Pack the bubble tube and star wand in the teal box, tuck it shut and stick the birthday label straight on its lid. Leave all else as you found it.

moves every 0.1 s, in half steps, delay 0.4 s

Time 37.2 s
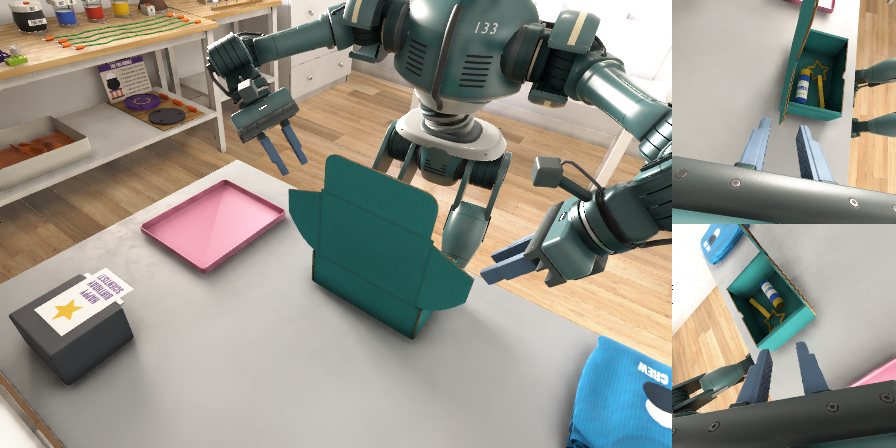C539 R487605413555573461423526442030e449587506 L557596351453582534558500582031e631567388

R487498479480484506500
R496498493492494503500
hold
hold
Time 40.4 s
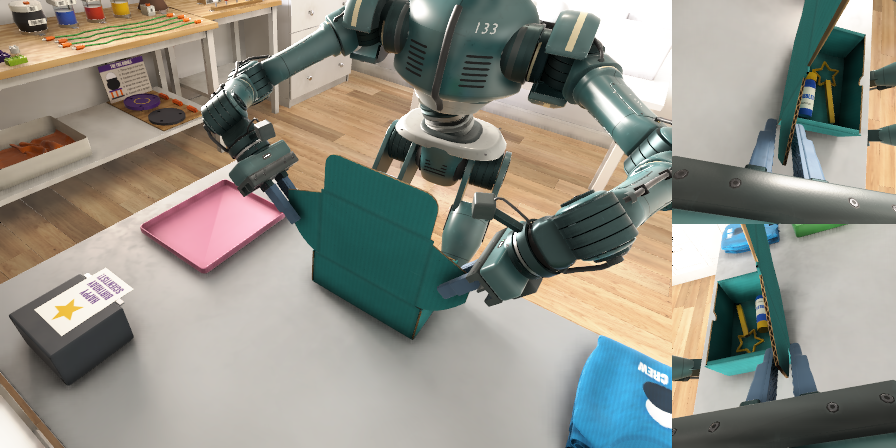C539 R493617396562565456442500418015e457596493 L548613357453582534558499582016e629575389

R500500500500500500497
L500500500500500500497
R500500500500500500497
L500500500500500500497
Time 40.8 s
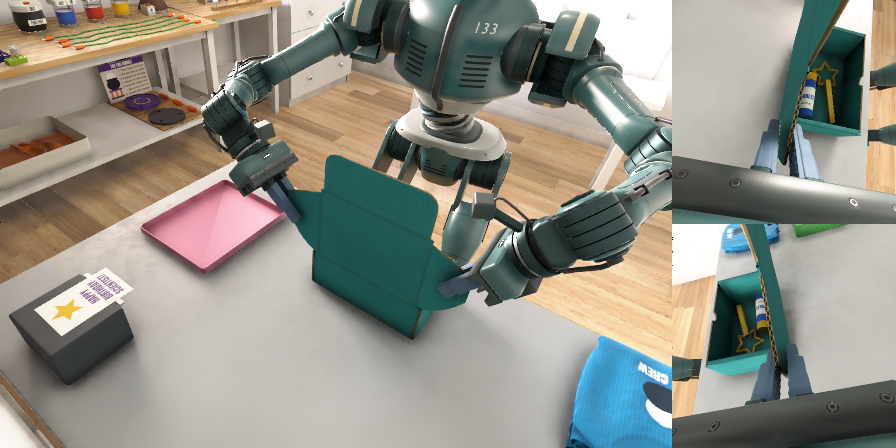C539 R493617396562565456442500418010e457596493 L548613357453582534558499582009e629575389

hold
R500500500500500500507
R500500500500502500500 L500500500500498500507
R503500503500514500500 L502500504500486500500
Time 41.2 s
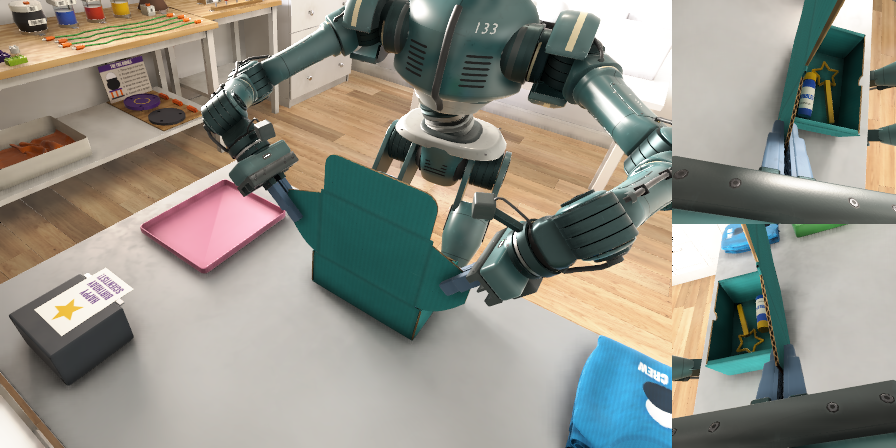C539 R493617396562565456442500418002e457596493 L548613357453582534558499582002e629575389

R507500507500526500500 L503500508500474500500
R510500510501536501500 L505500513500464500500
R513500510503542500500 L505500513500458500500
R516502509501544499500 L505502515500456500500
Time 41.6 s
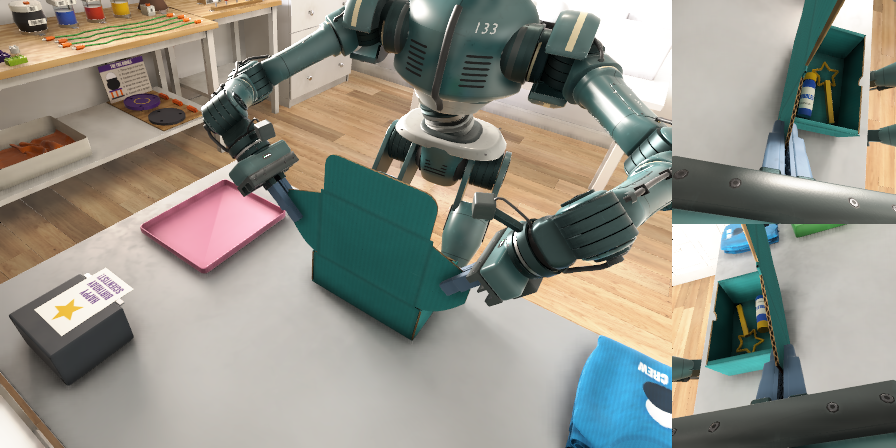C539 R493617396560565454439500420003e456597495 L548613357452582532555499584002e631575389

R516502509501546499500 L503502514499454499500
R517502508501546499500 L502502516499454499500
R517502505501544499500 L500502514500456500500e533488509
R517502505503542500500 L499502513500458500500
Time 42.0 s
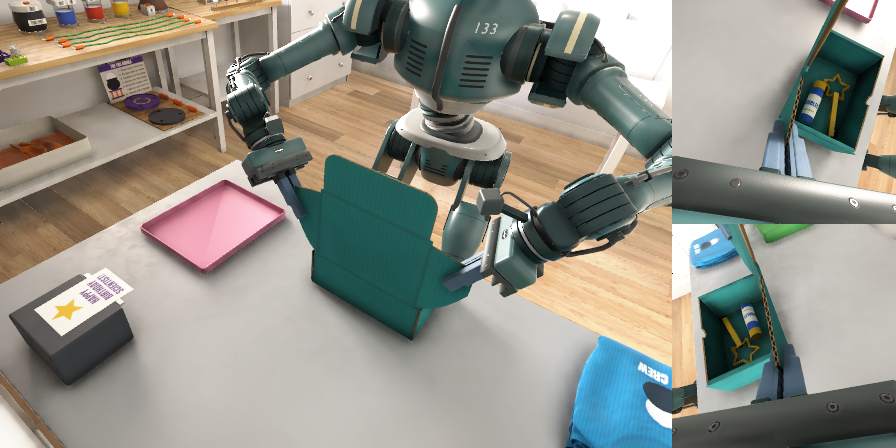C539 R495617398544565438419499441003e454597503 L549613360445582517529499596003e642576391

R518504504503540500500 L498500514500458500500
R518504501501544499500 L498500514500454500500
R518504501501546499500 L496500513500454500500
R518506498501544499500 L493500513500454500500
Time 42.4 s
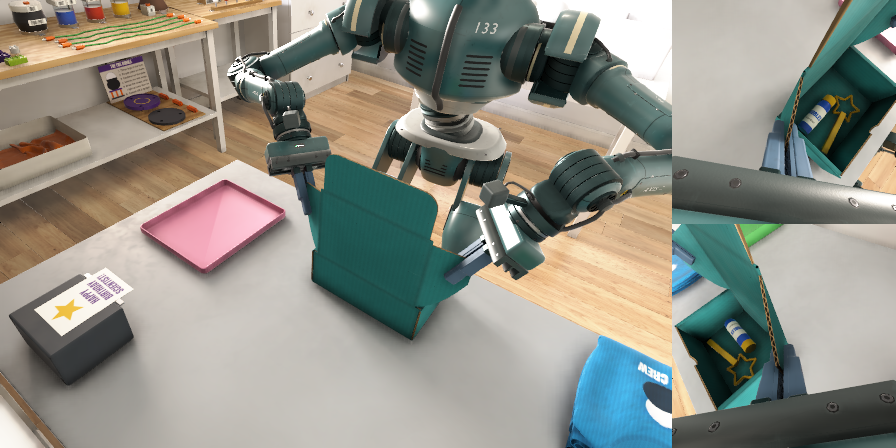C539 R498617400522564427404499470003e454599505 L549613363443582499497499600003e650574394

R517506497501544499500 L493500513500456500500
R518506495501544499500 L493500513497456500500
R518508495500546500500 L493502513497454500500
R518508495497544500500 L493502513497454503500
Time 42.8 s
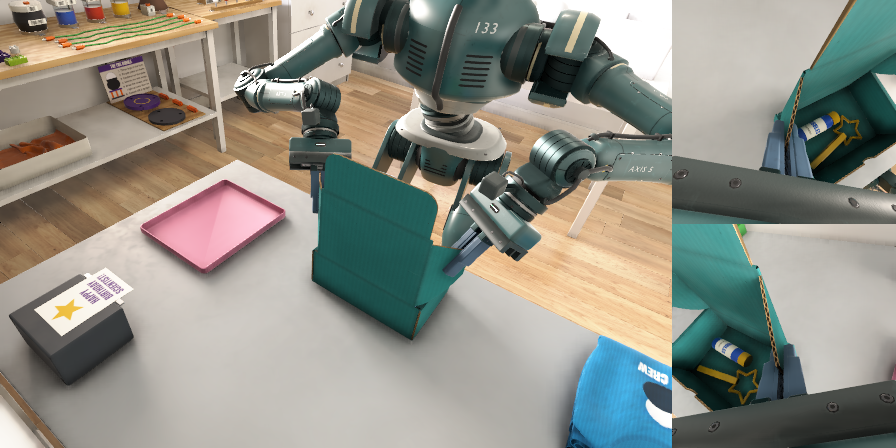C539 R501617400497564423400499503003e460606499 L549613366446582480464499593003e652573394

R517510497494542503500 L493504513495456506500e470504491
R517512497492540503500 L493506513492460509500
R517514500486538506500e547518465 L496508516488464510500
R514518502480530509500 L500512517483472515500
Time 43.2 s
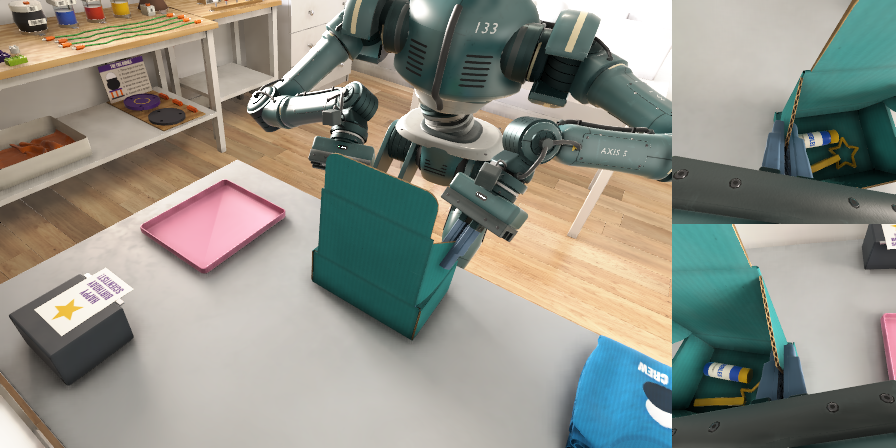C539 R505617400471562427406499535003e470612487 L548613369455581462436500576003e648574393

R514522505475522515500 L505518518476478519500
R512526511471512519500 L509522520471488522500
R509528511468504522500 L512524517468498522500
R506526511471500522500 L512522514468502519500
